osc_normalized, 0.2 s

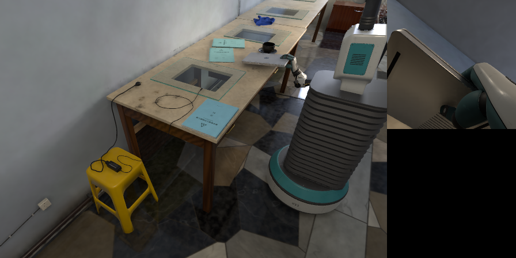R 453 -363 837, 99 5 16, -17 5 98, 11, tips 17 31 124, 21 57 125, 4 56 124, -12 56 121, -28 58 109. Base. Camera 107 1412 1579, 42 -64 -65, -84 -53 -2

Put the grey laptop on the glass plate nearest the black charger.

[0.001, -0.002, 0.135, -0.024, -0.147, -0.010, 1.00, 0.000, 0.000, 0.000, 0.000, 0.000, 0.000, 0.002, 0.009, 0.006, -0.003, 0.008, 0.006, 0.000, 0.000, 0.000, 0.000, 0.000, 0.000]
